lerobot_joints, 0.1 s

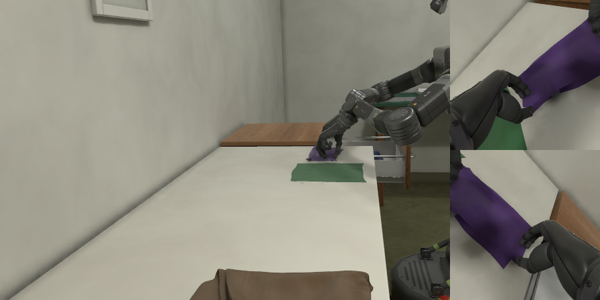R joints 67 36 -78 109 33 -76 67, 503 -97 799, 0 0 -100, 99 11 0, 24, tips 15 27 125, 23 66 125, 6 67 125, -10 41 66, -22 39 60. L joints 58 38 -68 111 31 -79 61, 502 119 802, 0 0 -100, -100 9 0, 24, tips 15 -27 125, 23 -66 126, 6 -66 125, -10 -40 66, -21 -39 60. Torso joints 244. Base. Camera 389 1890 1227, 29 -93 -21, -96 -28 -7
{"right_j1.pos": 66.6, "right_j2.pos": 36.2, "right_j3.pos": -78.3, "right_j4.pos": 109.0, "right_j5.pos": 33.2, "right_j6.pos": -76.4, "right_j7.pos": 67.2, "right_grip.pos": 25, "right_thumb_x.pos": 15.2, "right_thumb_y.pos": 27.4, "right_thumb_z.pos": 124.6, "right_index_x.pos": 23.4, "right_index_y.pos": 66.3, "right_index_z.pos": 125.5, "right_middle_x.pos": 6.4, "right_middle_y.pos": 66.6, "right_middle_z.pos": 125.4, "right_ring_x.pos": -9.7, "right_ring_y.pos": 40.6, "right_ring_z.pos": 66.2, "right_little_x.pos": -21.6, "right_little_y.pos": 39.4, "right_little_z.pos": 59.9, "left_j1.pos": 58.3, "left_j2.pos": 38.1, "left_j3.pos": -67.8, "left_j4.pos": 110.9, "left_j5.pos": 30.7, "left_j6.pos": -78.7, "left_j7.pos": 61.1, "left_grip.pos": 25, "left_thumb_x.pos": 15.3, "left_thumb_y.pos": -27.2, "left_thumb_z.pos": 124.5, "left_index_x.pos": 23.5, "left_index_y.pos": -66.0, "left_index_z.pos": 125.6, "left_middle_x.pos": 6.2, "left_middle_y.pos": -66.1, "left_middle_z.pos": 125.3, "left_ring_x.pos": -9.9, "left_ring_y.pos": -40.4, "left_ring_z.pos": 66.0, "left_little_x.pos": -21.2, "left_little_y.pos": -39.3, "left_little_z.pos": 59.9, "t1.pos": 243.6, "forward.pos": 0.0, "left.pos": 0.0, "turn_left.pos": 0.0}

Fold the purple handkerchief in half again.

{"right_j1.pos": 66.4, "right_j2.pos": 36.2, "right_j3.pos": -78.4, "right_j4.pos": 108.9, "right_j5.pos": 32.9, "right_j6.pos": -76.1, "right_j7.pos": 67.3, "right_grip.pos": 25, "right_thumb_x.pos": 15.3, "right_thumb_y.pos": 27.2, "right_thumb_z.pos": 124.6, "right_index_x.pos": 23.8, "right_index_y.pos": 66.4, "right_index_z.pos": 125.9, "right_middle_x.pos": 6.4, "right_middle_y.pos": 66.8, "right_middle_z.pos": 125.5, "right_ring_x.pos": -9.9, "right_ring_y.pos": 40.2, "right_ring_z.pos": 66.5, "right_little_x.pos": -21.4, "right_little_y.pos": 39.4, "right_little_z.pos": 60.2, "left_j1.pos": 58.1, "left_j2.pos": 38.0, "left_j3.pos": -67.9, "left_j4.pos": 110.8, "left_j5.pos": 30.4, "left_j6.pos": -78.5, "left_j7.pos": 61.2, "left_grip.pos": 25, "left_thumb_x.pos": 15.5, "left_thumb_y.pos": -27.0, "left_thumb_z.pos": 124.6, "left_index_x.pos": 23.3, "left_index_y.pos": -65.3, "left_index_z.pos": 125.2, "left_middle_x.pos": 6.2, "left_middle_y.pos": -66.2, "left_middle_z.pos": 125.3, "left_ring_x.pos": -9.8, "left_ring_y.pos": -40.2, "left_ring_z.pos": 66.6, "left_little_x.pos": -21.0, "left_little_y.pos": -39.4, "left_little_z.pos": 60.0, "t1.pos": 243.6, "forward.pos": 0.1, "left.pos": -0.2, "turn_left.pos": 0.0}
